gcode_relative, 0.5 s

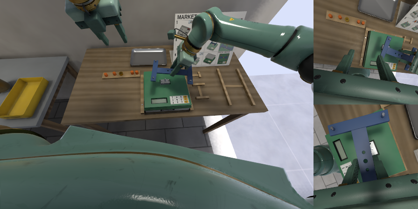R 502 4 191, -4 37 -93, 100 8 -1, 34. L 437 211 356, 35 -3 -94, 22 -97 11, 54. Base. Camera 123 12 568, 44 8 -90, 19 -98 0

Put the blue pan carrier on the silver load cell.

T1 G91 G1 X0.7 Y0.2 Z-61.2 A0.2 B0.2 C8.6 S0.0
